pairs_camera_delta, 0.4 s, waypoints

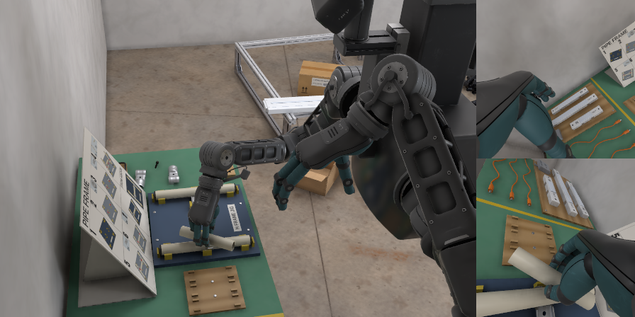R -83 210 1462, -2 82 58, -36 53 -77, 22, tips 15 28 124, 24 65 125, 7 66 125, -10 42 56. L 124 52 888, -3 82 58, 99 -7 15, 96, tips 15 12 123, 21 -106 124, 4 -106 125, -13 -107 122. Base. Camera 1848, 2 -82 -58

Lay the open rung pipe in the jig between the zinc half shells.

R: position x=-13 y=-37 z=+51 rotation rx=-0.7 ry=+22.7 rz=+16.4 grip=-15 thumb thumb_x=+2 thumb_y=+20 thumb_z=-7 index index_x=-1 index_y=-10 index_z=-3 middle middle_x=-1 middle_y=-9 middle_z=-4 ring ring_x=+0 ring_y=+0 ring_z=+0 | L: position x=+0 y=+0 z=+0 | base forward=+0 left=+0 turn_left=+0.0
